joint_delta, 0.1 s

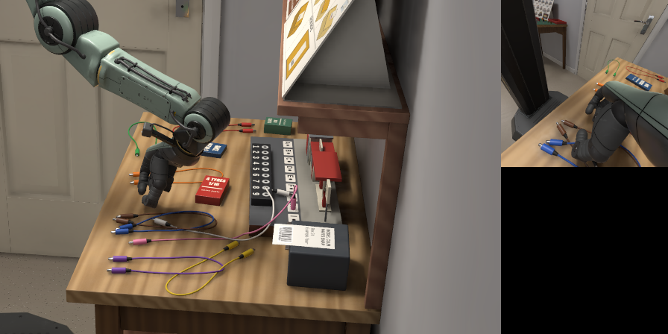R joints 32 23 52 12 -110 -122, 391 -189 40, -37 -15 -92, -15 98 -10, 22, tips 22 28 129, 22 85 130, 8 53 90, -13 48 80. Torso joints 829. Camera 402 -1720 866, 12 89 -44, 99 -11 5

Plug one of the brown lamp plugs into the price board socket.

R507490492493519483496t500504500i500496500m500500500r500500500
